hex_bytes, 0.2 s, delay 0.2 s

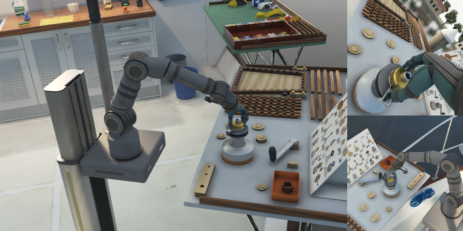R 192 844 1436, 0 100 0, 77 0 63, 60, tips 10 2 104, 18 75 105, 4 75 105. Base. Camera 1003, -4 48 88, 100 8 0

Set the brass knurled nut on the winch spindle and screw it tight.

8008008008008008005F98088658047FF7C38008007DC7F3800800800
